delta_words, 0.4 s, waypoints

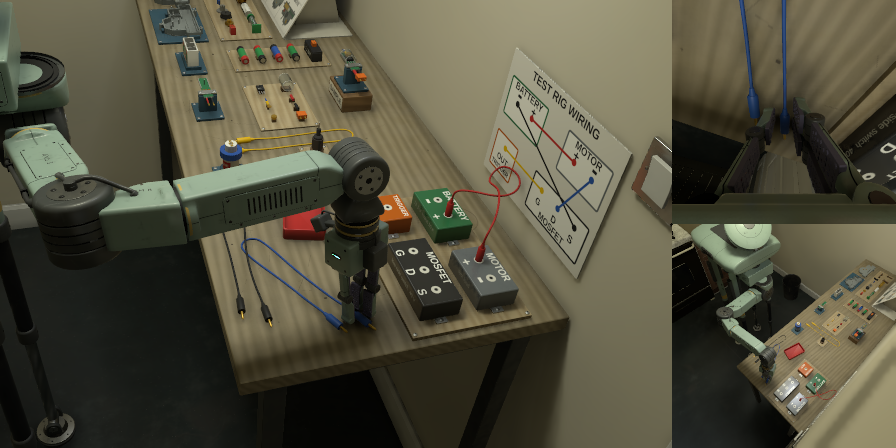R 106 789 753, 10 99 -10, 70 0 71, 21. Base. Camera 811, 6 64 77, 100 -9 0

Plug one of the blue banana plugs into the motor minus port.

R down 2 tipright 1 close 21 B500500500
